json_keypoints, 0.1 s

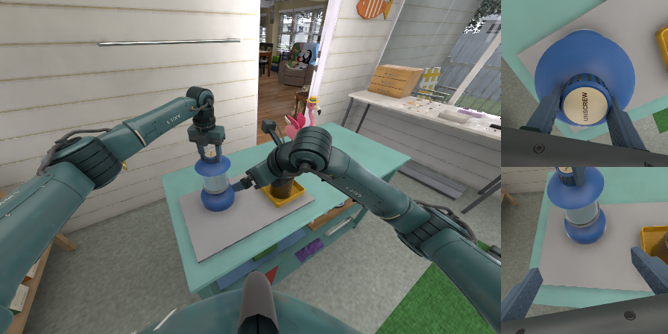R 454 8 293, 47 47 -74, 71 -70 1, 110. L 605 162 243, 0 0 -100, -16 -99 0, 52. Base. Camera 114 3 604, 77 2 -63, 3 -100 0
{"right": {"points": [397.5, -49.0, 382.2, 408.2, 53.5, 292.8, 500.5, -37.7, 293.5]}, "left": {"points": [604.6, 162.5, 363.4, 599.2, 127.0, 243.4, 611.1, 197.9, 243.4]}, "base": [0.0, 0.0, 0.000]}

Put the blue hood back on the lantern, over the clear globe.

{"right": {"points": [397.8, -49.5, 382.2, 408.4, 53.0, 292.8, 500.9, -38.3, 293.4]}, "left": {"points": [604.6, 161.2, 362.4, 585.7, 137.3, 242.2, 624.8, 185.5, 242.5]}, "base": [0.0, -0.1, 0.000]}
